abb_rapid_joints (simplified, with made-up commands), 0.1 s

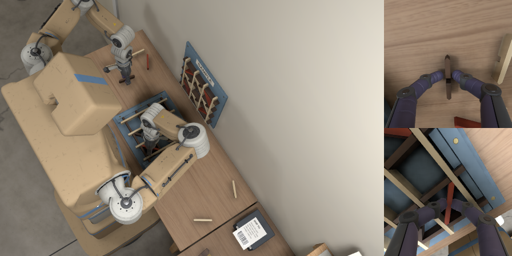R joints 89 -8 -118 102 -63 -5 -28, 252 -45 897, -3 -1 -100, -67 -74 3, 2, tips 0 -8 145, 0 11 146. L joints 87 42 -118 108 -61 -12 56, 328 299 882, 0 0 -100, 13 99 0, 13, tips 0 15 146, 0 -15 146. Torso joints 602. Base. Camera -19 -474 2444, 28 25 -93, 83 -55 10
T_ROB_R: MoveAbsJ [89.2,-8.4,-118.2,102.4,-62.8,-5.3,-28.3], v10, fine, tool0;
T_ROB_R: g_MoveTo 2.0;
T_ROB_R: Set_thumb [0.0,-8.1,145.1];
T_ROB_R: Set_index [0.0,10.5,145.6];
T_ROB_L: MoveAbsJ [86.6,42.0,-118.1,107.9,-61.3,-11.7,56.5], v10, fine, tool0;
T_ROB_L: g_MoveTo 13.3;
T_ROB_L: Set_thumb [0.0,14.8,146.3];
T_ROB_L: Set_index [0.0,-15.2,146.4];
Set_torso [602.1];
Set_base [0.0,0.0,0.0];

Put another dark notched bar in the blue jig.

T_ROB_R: g_MoveTo 2.8;
T_ROB_R: Set_thumb [0.0,-10.1,145.1];
T_ROB_R: Set_index [0.0,12.5,145.6];
T_ROB_L: MoveAbsJ [86.5,42.0,-118.2,108.0,-61.3,-11.8,56.5], v10, fine, tool0;
T_ROB_L: g_MoveTo 4.0;
T_ROB_L: Set_thumb [0.0,8.8,146.3];
T_ROB_L: Set_index [0.0,-11.7,146.4];
Set_base [0.0,-0.1,0.0];
